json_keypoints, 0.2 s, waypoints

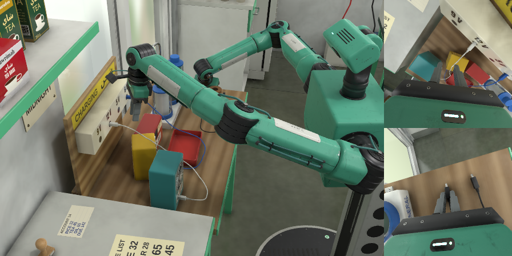R 473 -624 15, -15 -45 -88, -95 32 -1, 11. L 751 -18 311, 16 5 -99, 29 -96 0, 29. Base. Camera 586 1211 1148, -2 -81 -59, -100 2 1
{"right": {"points": [490.4, -570.0, 120.9, 487.7, -629.5, 15.5, 458.0, -619.5, 15.3]}, "left": {"points": [731.9, -23.5, 429.5, 758.2, -41.1, 311.2, 743.9, 6.1, 311.2]}, "base": [0.0, 0.0, 0.000]}

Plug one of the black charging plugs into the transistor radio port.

{"right": {"points": [490.3, -569.2, 133.0, 484.0, -627.0, 27.6, 464.5, -620.7, 27.3]}, "left": {"points": [733.5, -28.7, 423.9, 755.8, -39.9, 305.5, 745.8, -10.2, 305.0]}}
